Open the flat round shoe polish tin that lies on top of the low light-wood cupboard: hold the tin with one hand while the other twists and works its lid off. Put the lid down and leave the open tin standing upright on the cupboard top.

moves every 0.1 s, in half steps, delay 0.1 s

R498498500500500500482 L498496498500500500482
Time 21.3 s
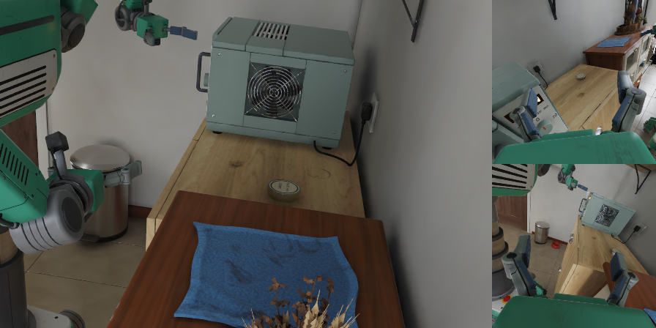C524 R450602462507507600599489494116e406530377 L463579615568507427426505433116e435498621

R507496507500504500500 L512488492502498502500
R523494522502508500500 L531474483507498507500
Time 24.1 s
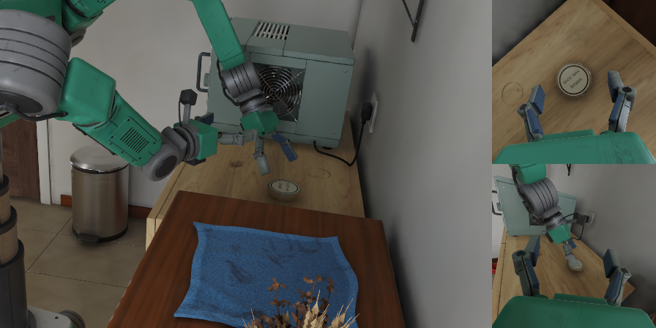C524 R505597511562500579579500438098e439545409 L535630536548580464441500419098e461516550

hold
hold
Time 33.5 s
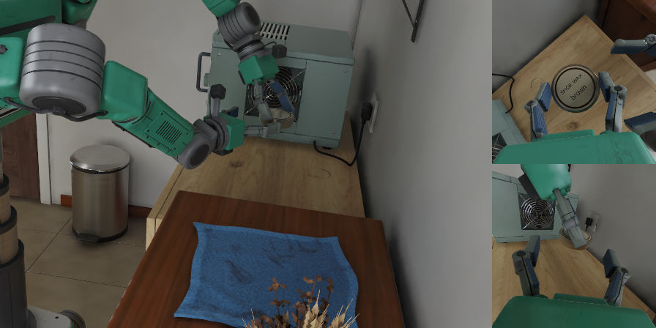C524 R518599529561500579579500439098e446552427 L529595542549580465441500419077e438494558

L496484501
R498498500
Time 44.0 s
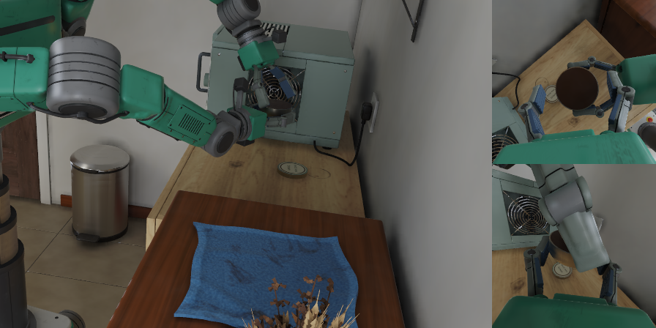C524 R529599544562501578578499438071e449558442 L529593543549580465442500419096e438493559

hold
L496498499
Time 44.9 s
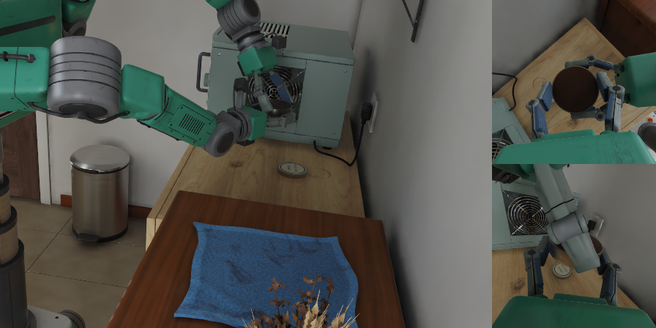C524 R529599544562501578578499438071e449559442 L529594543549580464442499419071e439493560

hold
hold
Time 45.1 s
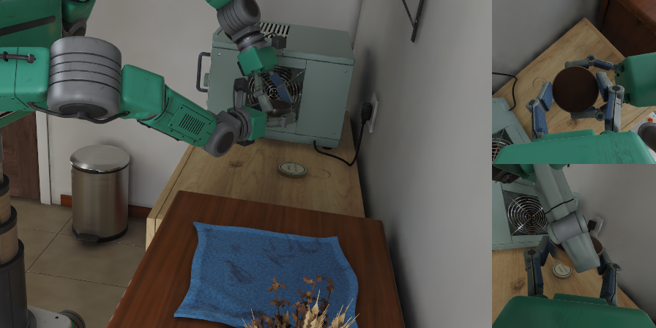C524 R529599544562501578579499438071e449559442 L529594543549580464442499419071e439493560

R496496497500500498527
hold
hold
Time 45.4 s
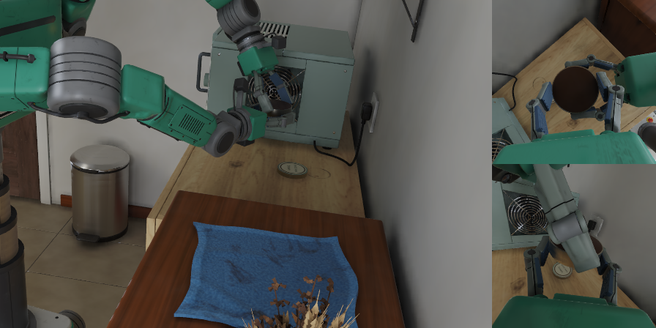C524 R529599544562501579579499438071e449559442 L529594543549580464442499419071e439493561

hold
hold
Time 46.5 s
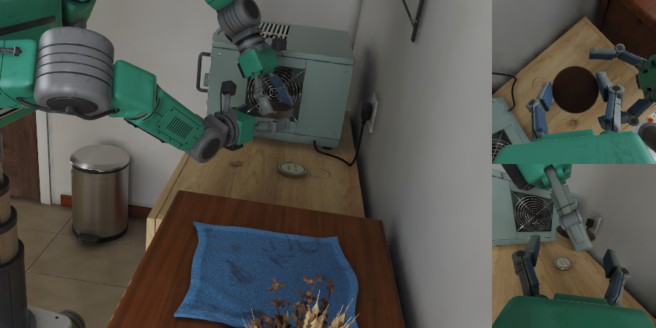C524 R520599533562501578578499438098e446551429 L530596542549580465442499419071e442495561

R443490429 L517582485e574546521
R445488432 L519588485e577554515
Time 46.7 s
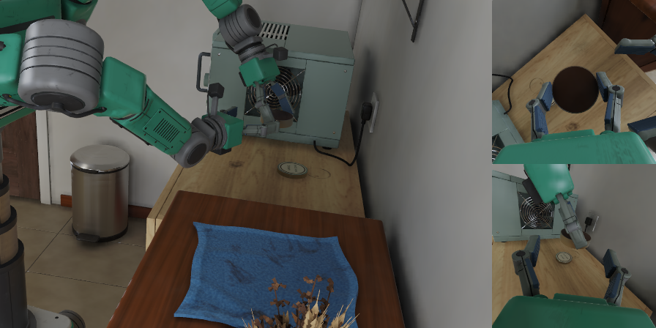C524 R515598527562500578578499438098e445550425 L531602541548580465442499419071e445497562

R448488436 L519590485e570562492
R453488443 L519590483e562570468
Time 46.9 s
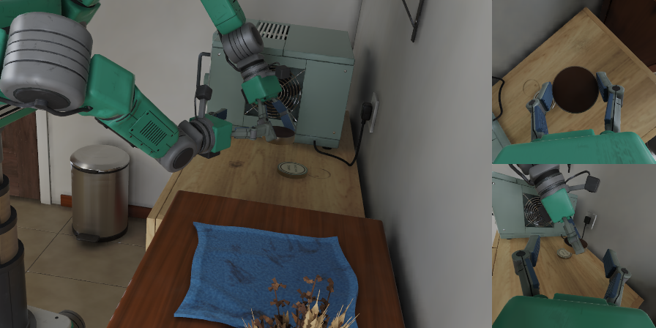C524 R509597518562501578578499438098e441545415 L534614540548580465442499419071e456505563

R464490459 L519586483
R481492481 L517582485
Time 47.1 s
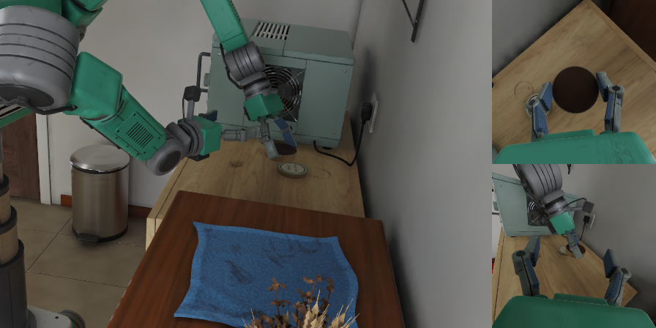C524 R504597513562501578578499438098e439544410 L536624538548580465442499419071e461512559

L513574486500500498500
R498496502 L510562491
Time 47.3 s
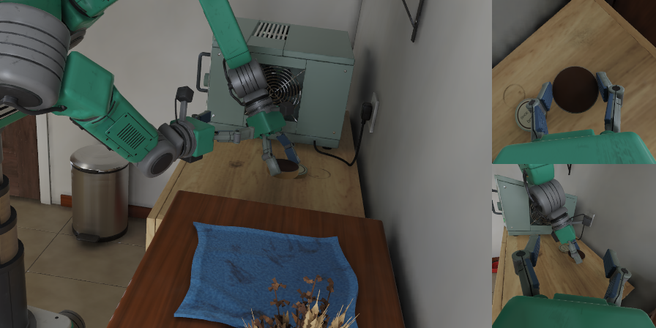C524 R503596511562500578578499438098e439544410 L538630537548580465442499419071e464516557

L505544495
L500526498
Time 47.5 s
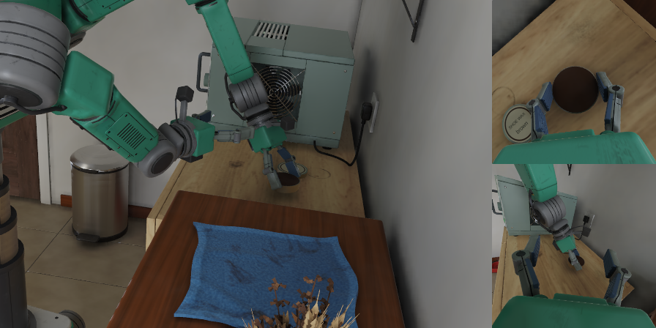C524 R503596512562500578578499438098e439544410 L540639536549580465442499419071e468524552

L498512498
hold
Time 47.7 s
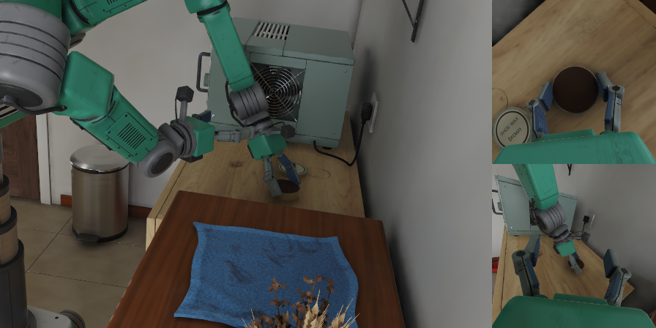C524 R503596512562500578578499438098e439544410 L540641535549580465442499419071e468525552

hold
hold
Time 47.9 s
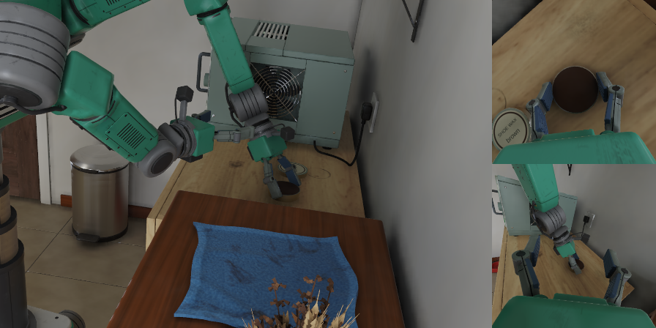C524 R503596512562500578578499438098e439544410 L540641535549580465442500419071e468525551

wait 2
R500498500
hold
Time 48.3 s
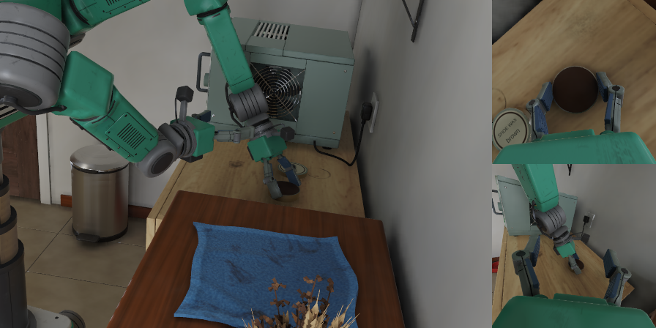C524 R503596511562500578578499438098e439544410 L540641535549580465442500419071e468525551

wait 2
L496498499500500500527
hold
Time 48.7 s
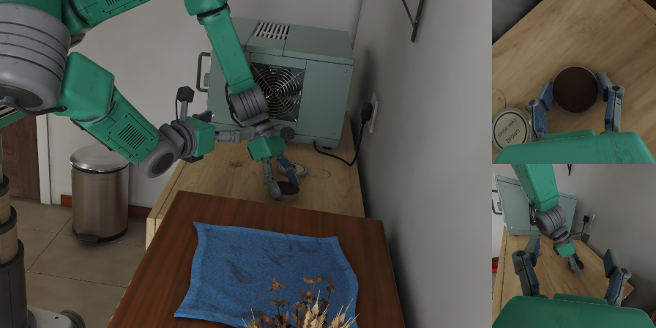C524 R503596512562500578578499438098e439544410 L540641535549580465442500419071e468525551

hold
hold
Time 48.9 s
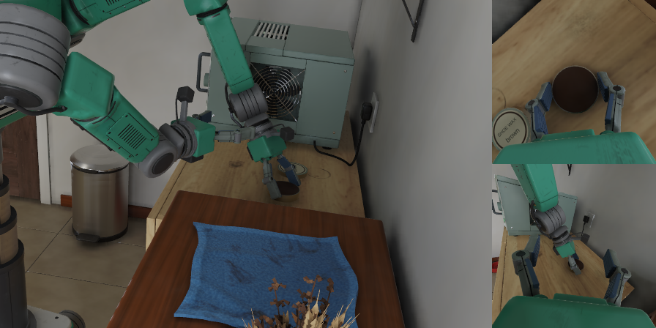C524 R503597512562500578578499438098e439544410 L540642535549580465442500419093e468525551

hold
hold
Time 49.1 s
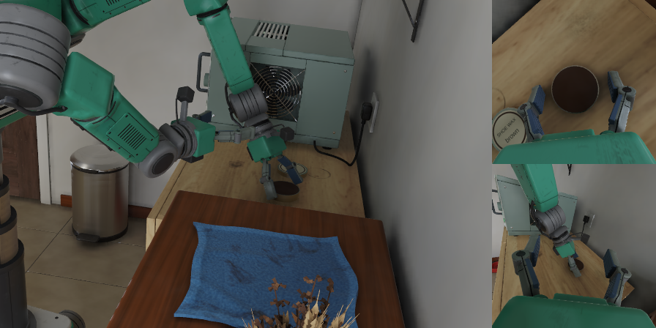C524 R503597512562500578578499438098e439544410 L540642535549580465442500419098e468525551

L498488502
L495474503
L489458506
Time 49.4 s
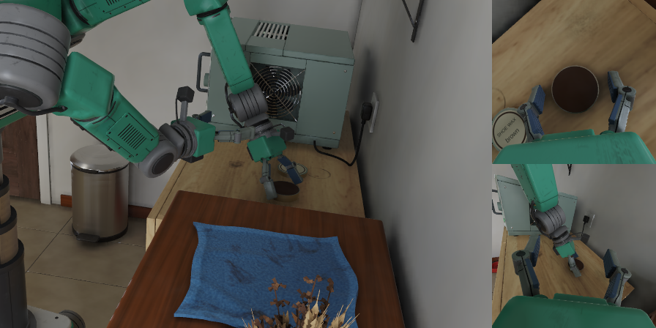C524 R503597512562500578578499438098e439544410 L540641535549580465442500419098e468525551

L480444511
L473432516e472448524
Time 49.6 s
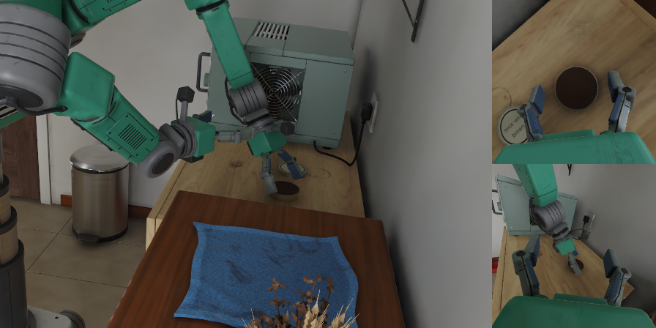C524 R503597512562500579579499438098e439544410 L538636536549580465442500419098e465519554

L466424521
L461422526
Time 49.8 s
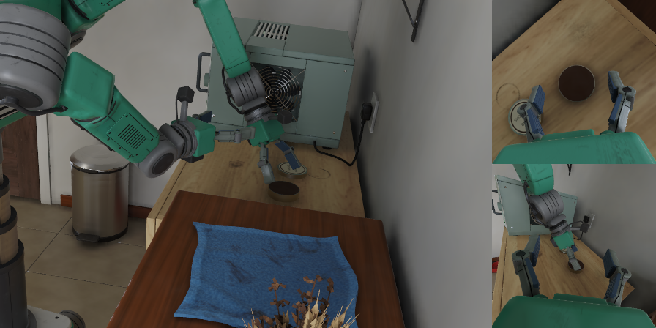C524 R503596512562500579579499438098e439544410 L537631538549580465442500419098e463516555

L457424527
L461430524
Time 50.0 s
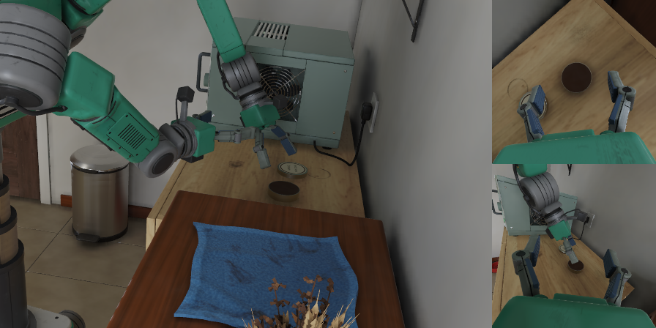C524 R503596512562500579579499438098e439544410 L532621541549580465442500419098e456506560

L466440521
L477460514
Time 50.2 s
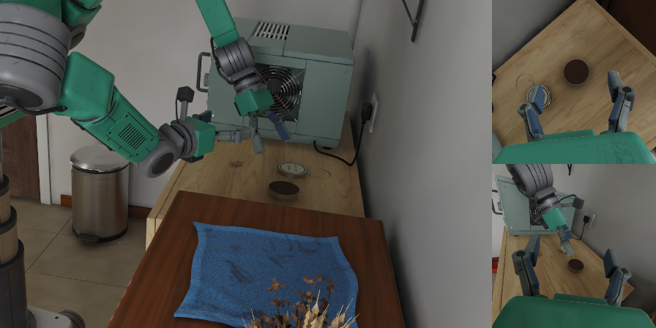C524 R503596512562500579579499438098e439544410 L528614544549580465442500419098e451500564

L487480506
hold
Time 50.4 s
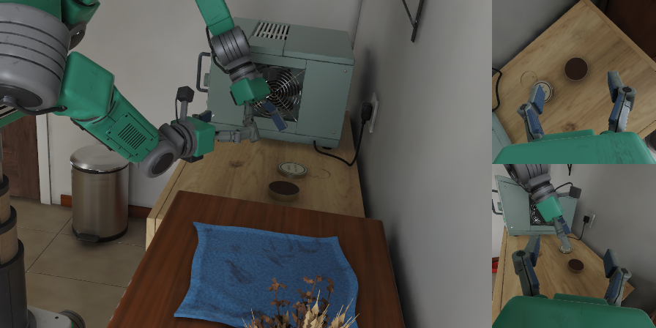C524 R503596512562500579579499438098e439544410 L526611545549580465442500419098e449499566

hold
hold
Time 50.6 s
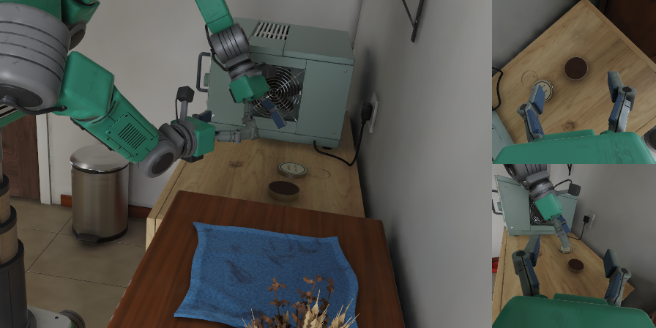C524 R503596512562500578578499438098e439544410 L526611545549580465442500419098e449498566

hold
hold
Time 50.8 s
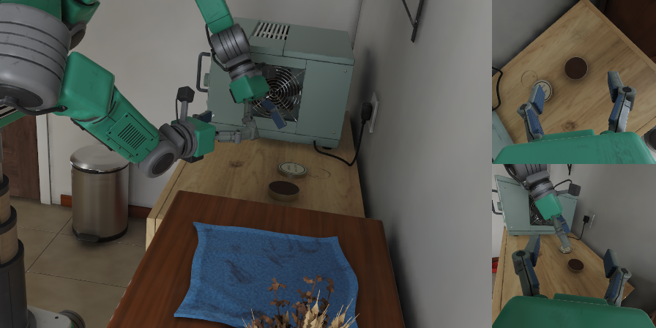C524 R503597512562500578578499438098e439544410 L526611545549580465442500419098e449498567

hold
hold
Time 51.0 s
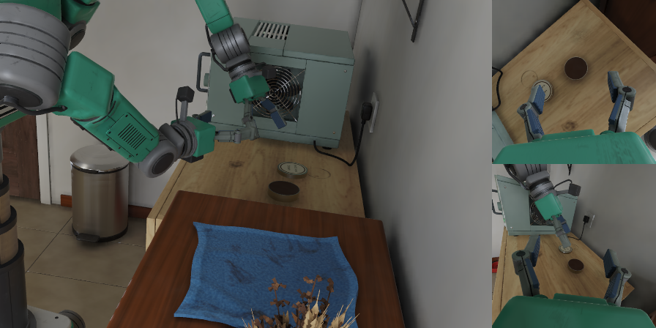C524 R503596512562500578578499438098e439544410 L526611545549580465442500419098e449498567

hold
hold
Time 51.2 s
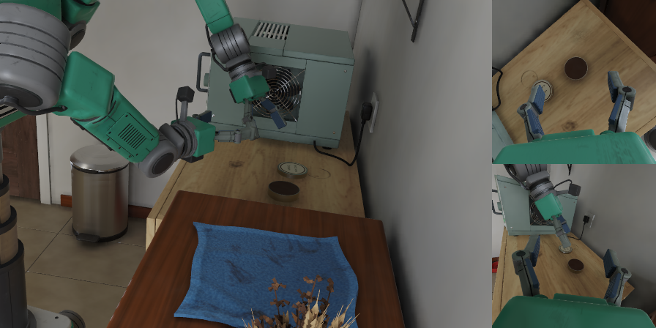C524 R503596512562500578578499438098e439544410 L526611545549580465442500419098e449498566

hold
hold
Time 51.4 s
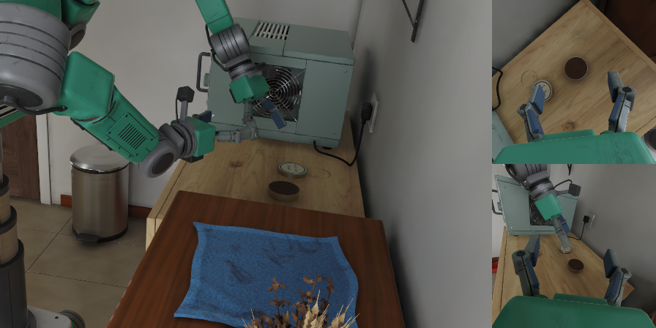C524 R503596512562500578578499438098e439544410 L526611545549580465442500419098e449498566

done
